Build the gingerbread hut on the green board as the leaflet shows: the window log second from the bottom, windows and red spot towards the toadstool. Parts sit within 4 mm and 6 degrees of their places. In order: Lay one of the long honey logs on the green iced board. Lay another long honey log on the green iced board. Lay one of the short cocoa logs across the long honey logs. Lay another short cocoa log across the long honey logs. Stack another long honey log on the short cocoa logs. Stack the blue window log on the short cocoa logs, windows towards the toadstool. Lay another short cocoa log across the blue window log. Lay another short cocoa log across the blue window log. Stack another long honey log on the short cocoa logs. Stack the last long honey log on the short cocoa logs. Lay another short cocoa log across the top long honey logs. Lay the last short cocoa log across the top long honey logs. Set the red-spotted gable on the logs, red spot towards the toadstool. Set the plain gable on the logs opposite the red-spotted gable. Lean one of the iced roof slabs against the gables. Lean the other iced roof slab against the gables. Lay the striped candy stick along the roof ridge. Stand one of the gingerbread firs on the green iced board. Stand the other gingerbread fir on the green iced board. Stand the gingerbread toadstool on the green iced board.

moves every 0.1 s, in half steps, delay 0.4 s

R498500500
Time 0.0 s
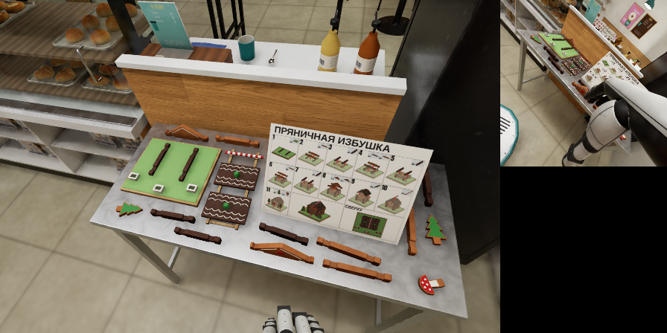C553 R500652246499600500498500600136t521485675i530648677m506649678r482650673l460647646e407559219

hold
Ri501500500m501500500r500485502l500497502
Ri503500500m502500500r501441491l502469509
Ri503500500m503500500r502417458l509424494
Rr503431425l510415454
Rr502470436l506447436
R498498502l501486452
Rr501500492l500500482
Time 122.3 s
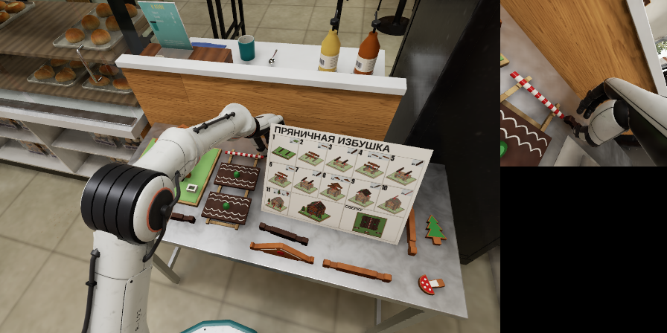C553 R503695411533594490527501596026t521543677i534590678m509590678r486557594l470556585e450585297

R498498498
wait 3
R498504500
R498512500
R498526500
R500536498502500498500t500504500i500497500m500498500
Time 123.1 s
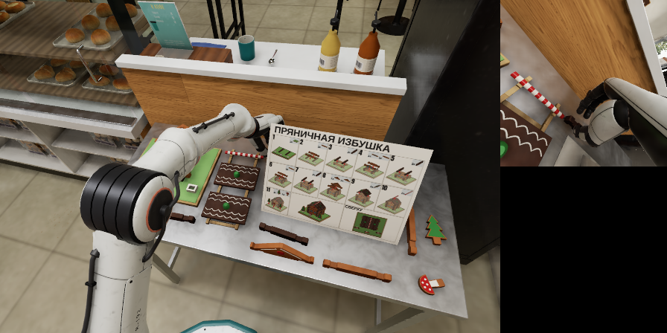C553 R503695411533594490527501596026t521543677i534590678m509590678r486557594l470556585e450584297

R500536498t500506500i500494500m500496500
R498524498t500506500m500496500
R498508498i500496500m500495500
Rt500503499i500498499m500499500r500500499l500500499
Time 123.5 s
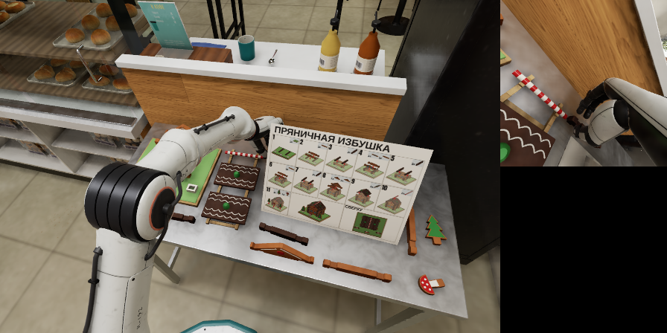C553 R503700411533594490527501596026t521543677i534590678m509590678r486557594l470556585e450586298

Rt501508498i499496499m500497499r500500497l501500497
Rt501513496i499494498m500496498r500500496l501501496
R500498500i499493498m500495498r500500496l501501496
R502498502r500500496l501501496
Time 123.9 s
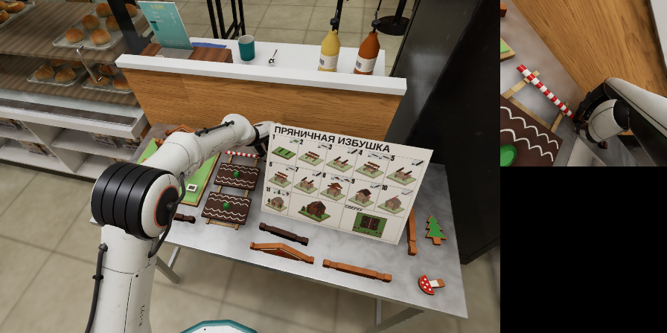C553 R503704411534594491527500596014t521549677i534584678m509585678r486557594l470556585e451588300

R502498506t501510497r500500496l501501497
R502498516t501509497r500500496l500501497
R500498524i499494498r499501496l500500497
R498498530t501508498m500496498r499501496l500501497
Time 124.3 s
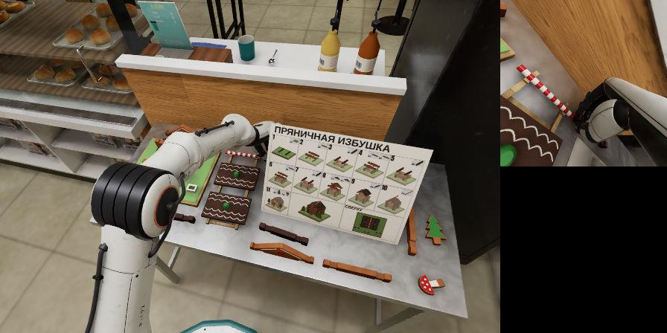C553 R503704411534594491527500596011t521551676i534584678m509584677r486557589l470557580e451588300

R494498530r500501496l500501497
R488498530t501509497r500501497l500501497
R482498528r500502497
R478498526t501509498i499495499
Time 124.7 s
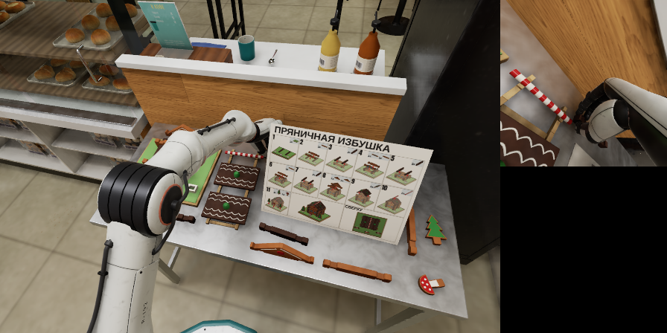C553 R503704416534594490527500596011t521551676i534583678m509584677r486558584l470558576e451590302

R476498522t502510497r499502499
R472498520t502512497i499494498m499495498r499502499
R470498516t502511497m499496498
R468498514t502509498i499495499m499496499
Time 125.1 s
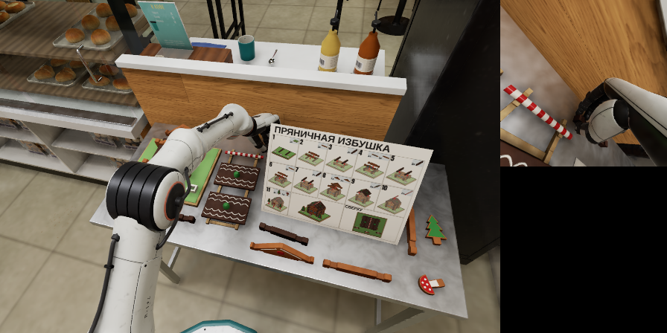C553 R500704422534594490527500596011t521551676i534583678m509584677r486559580l469559573e450595306

R468498512m500497499
R470498510t502508498
R474500508t501506498i499496498m500498499
R480500504t501504499i499497499m500499500
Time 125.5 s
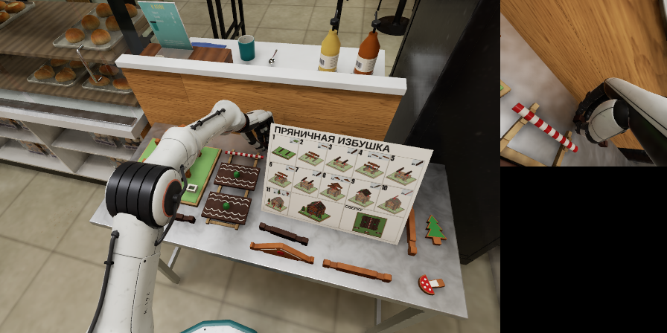C553 R495704427534594491527500596011t521551676i534583678m509584677r485561580l469559573e448598308

R486498502t501503499i500498499r500500501l500500501
Rt500501500i500499500m500499500r500500501
Rt501500500i500500501m500500499r500500499l501500500
Rt500499500i500501500m500501500r500500499l500500499
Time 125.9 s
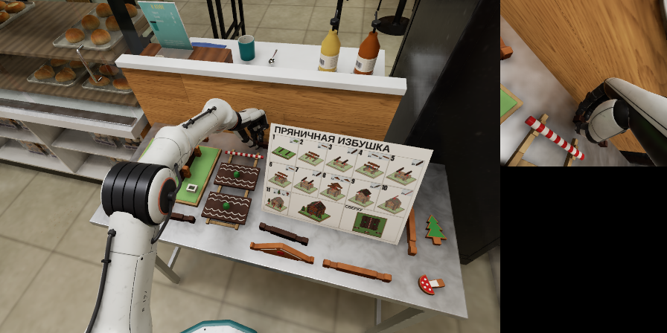C553 R488704429534594491527500596012t521550676i533583678m509584677r485561580l469559573e445599309

Rt500499500i500502500m500503500
Rt500498499i500503499m500503500
Rt500495500i500507500m500505500r500499502l501499502
Ri500506500m500503500r500496504l502497504
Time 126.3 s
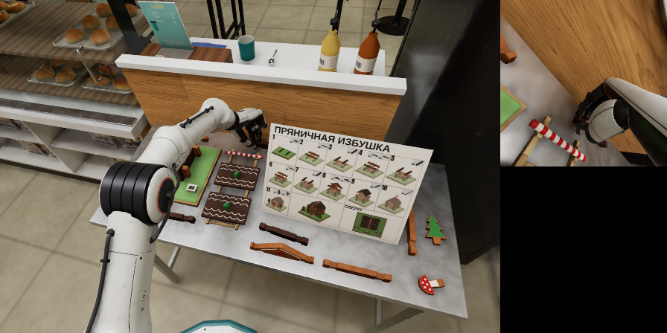C553 R487704430534594491527500596014t521549677i534584679m509584677r486561580l469559573e444599310

Ri500503500r500498508l502497508
Rr500499506l500500506
Rr500500504l500499504
Rr500500503l500500502
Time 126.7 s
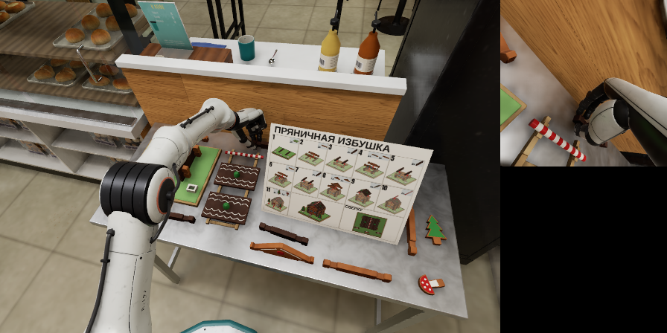C553 R487704430534594491527500596022t521545676i534589678m509589677r486560581l468558573e444599310

Ri500499500r500500503l501500502
Rr500500503l501500502
Rr500500503l501500502
R500496498r500500503l501500502
R500484498l500500502
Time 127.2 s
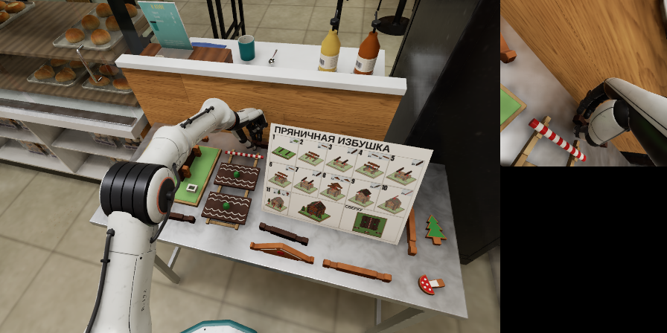C553 R487704430534594491527500596025t521543677i534590678m509590677r486557589l469556581e444599310

R502468496500500502500t500501500
R510450494502500506500i500499500m500499501
R522442492502498510500
R540450485504498514500m500499500
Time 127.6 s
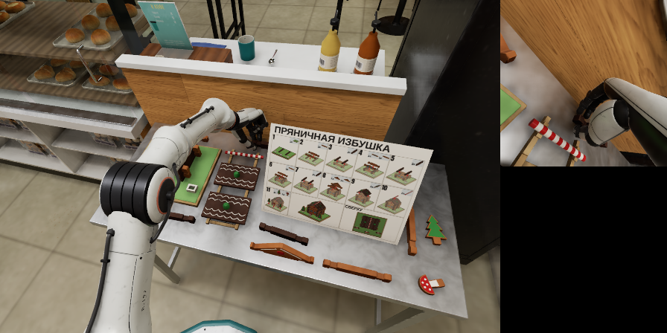C553 R487704430534594491527500596025t521543677i534589678m509590677r486558593l470556584e444599310

R554466481504498518500
R550492481504498520500
R536512488504498518500
R518524492504498512500
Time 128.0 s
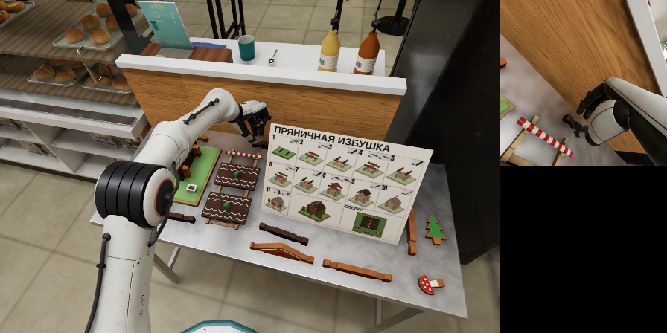C553 R490694429529595492526500597023t521544677i534589678m509589678r486558594l469556585e446595306

R508520496502500506500
R500510498
hold
hold
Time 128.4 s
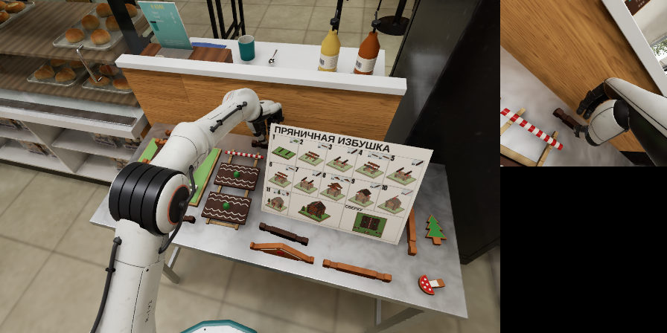C553 R499694426517598495525500597023t521544677i534588678m509588678r486558594l469556585e453593303

R498504498502500500500
R498512498
R498524498
R500532500
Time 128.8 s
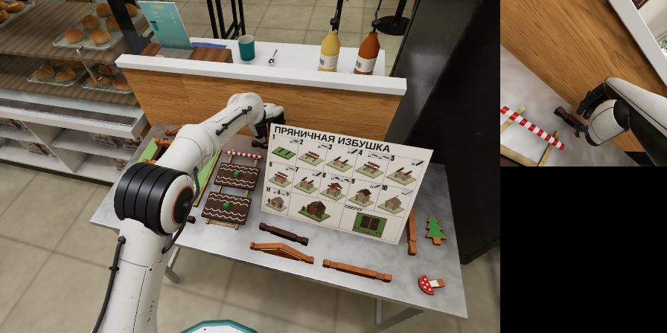C553 R499696426516599496525500597023t521544677i534588678m509588678r486558594l469556585e454594304

R500530498
R500518498t500503500i500497500m500498500
R500506500t500505500i500495500m500495500
Rt500505500
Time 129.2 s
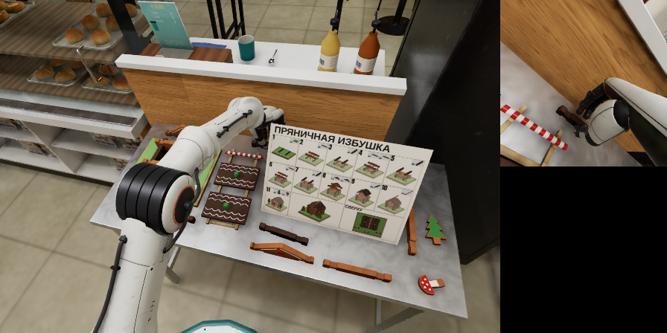C553 R499700426516599496525500597023t521544677i534588678m509588678r486558594l469556585e454595304

Rt500503499i500498499m500499499l501500499
Rt501508498i499496499m500498499r500500497l501500497
Rt501512496i499494498m500495498r500500496l501501496
Rt501513496i499493498m500494498r500500496
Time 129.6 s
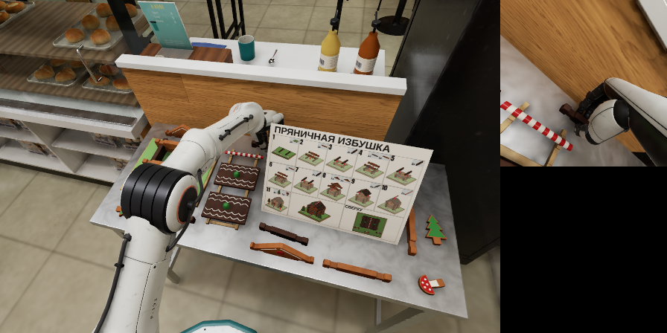C553 R499704426516599496525500597016t521548677i534585678m509585678r486558594l469556585e455597306

R498494498r500500496l501501496
R498478498m499494498r500500496
R496458498500496500500t501511497r500501496l500501497
R486436496500486500500r500501496l500501497
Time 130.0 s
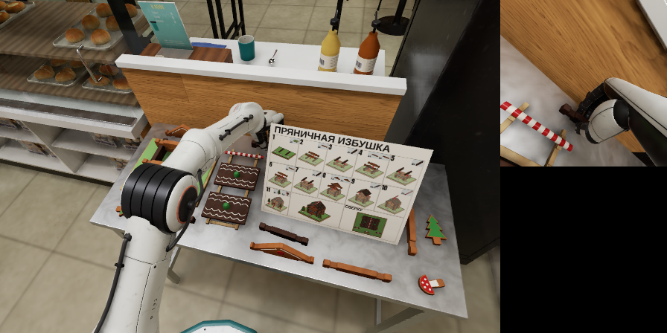C553 R499704426516599496525500597011t521551676i533583678m509584677r486558590l470556581e455597306

R470426494500478500500
R446422489500470500500t501511497r499501496l500501497
R424432485500464500500
R406442483500460502500t501510497i499495498m500495498r500501497l500501497
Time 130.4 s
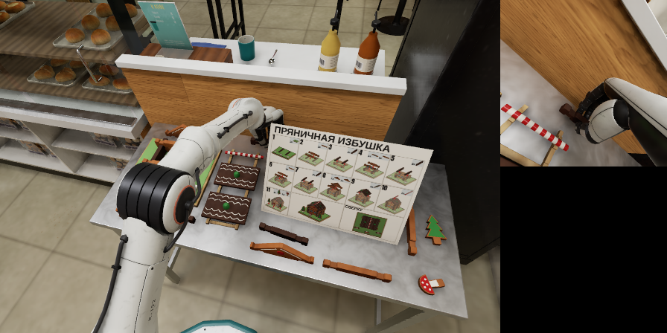C553 R499698426516599497522499598011t521551676i534583678m509584678r486558586l470558577e454595305

R400456483500462502500t501509498m500496498r500502498
R398466483498462502500r500502498
R394474481498462502500t501509497i499495499
R392480481498460504500
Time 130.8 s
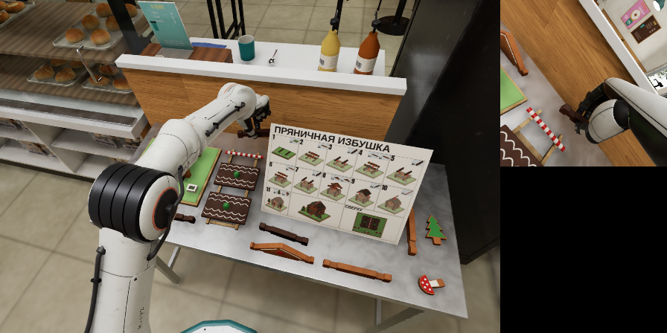C553 R486683424517598502499499600011t521551676i534583678m508584677r486559582l469559574e451586298

R392484481498462504500t501508497i499496499
R392486481500462504500t501508498
R392490481500462502500t501510497i499495498
R394490481498462502500t501511497i499494498m500495498
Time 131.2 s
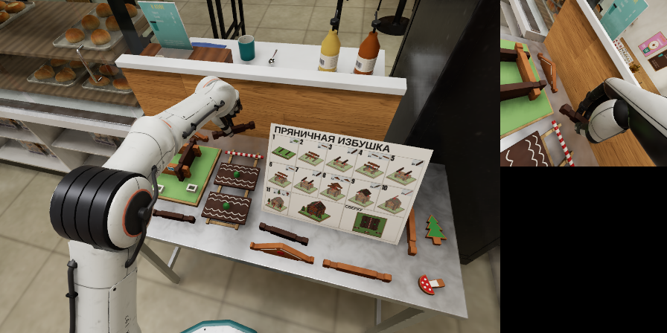C553 R464676421517598506470499596011t521550676i533583678m509584677r486561580l469559572e445579292

R392492481498462504500t501512497
R394492481498462504500m500494498
R394494481498462504500
R390500482498460502500
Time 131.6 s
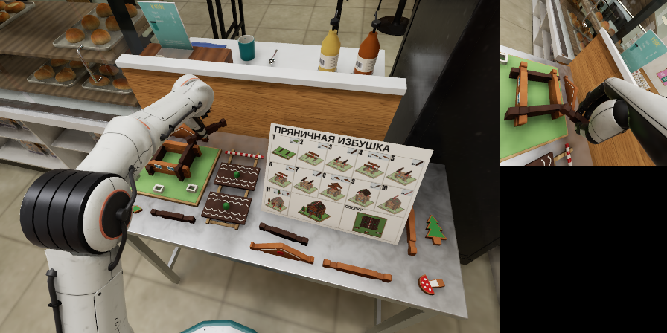C553 R440673418514598511444499583011t521550676i533583678m509583677r486561580l469559572e440576289

R394506481500460502500t501509498i500495499m499495498
R406518483500462504500t501508498i500496499m499496498
R424528485498464504500t500506498i500497499m500497498
R446536491498466502500t500505498i499498499
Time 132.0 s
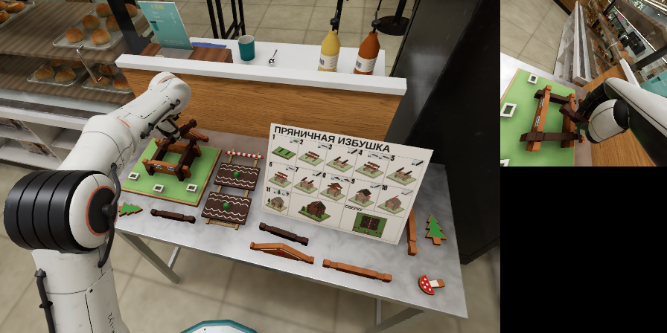C553 R417672414510599514423499564011t521551676i533583678m509583677r486561580l469559572e434576290

R470538492500470502500t500503499i499499500m500498499r500500501l501499501
R488534494500480504500t500505499i499498499r500499502l501499502
R496526496t501509498i500496499m500496499
R500514500t501510497i500495498m500495498r499501500
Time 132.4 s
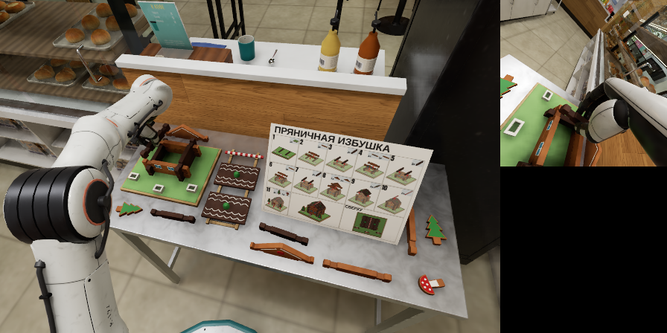C553 R398677411506599516408499540012t521550676i534583678m509584677r486561580l469559572e430579294

Rr499501498l500501499
R502498498t500508498i499495499
Ri499496499r500501498
Rl500500499
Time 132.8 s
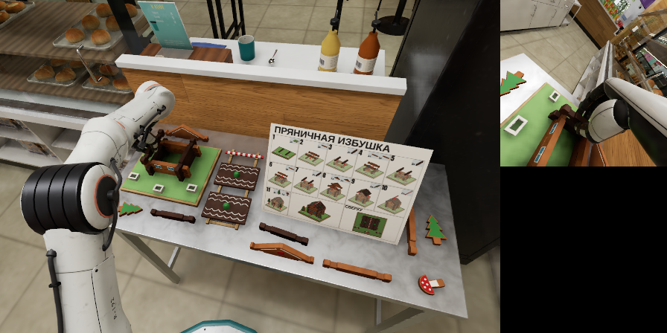C553 R395683411503599516404498529012t521550676i534583678m509584677r486560582l469558574e429584299

Rt501508498
R500502498t501506499i500498500m500497499
R500508498500502498500t501505499r500500501l501499501
R500514498t500504499r500499502l501499502
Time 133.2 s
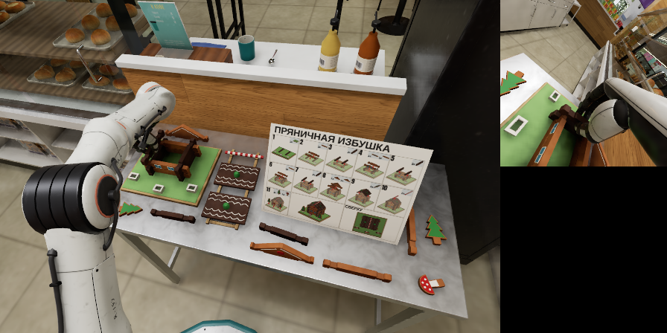C553 R395684411503599516404498529012t521550677i534583678m509583677r486561580l469560573e429584299

R500516498502502498500t500503499i499498499m499498499r500498504l501499503
R502516498t500502499i499499499r500498504l501499504
R502510496m500499499r500499504l501499504
R502506496t500501500m500499500r500500501l500500501
